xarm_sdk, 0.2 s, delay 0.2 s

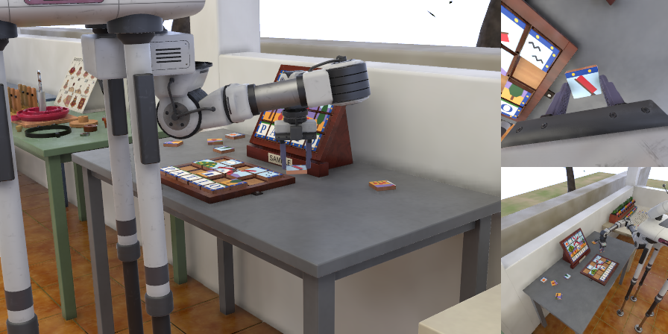R 597 174 71, 1 0 -100, 92 -38 1, 55. Base. Camera -146 -1365 512, 36 90 -25, 93 -37 -3
arm.set_servo_cartesian([597.3, 173.5, 71.1, 179.3, -0.2, 67.6])
arm.set_gripper_position(426)
base.move(0.0, 0.0, 0.0)

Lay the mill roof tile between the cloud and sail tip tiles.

arm.set_servo_cartesian([571.5, 249.6, 72.0, 179.4, -0.2, 48.4])
arm.set_gripper_position(389)
base.move(-0.2, 0.1, 0.0)
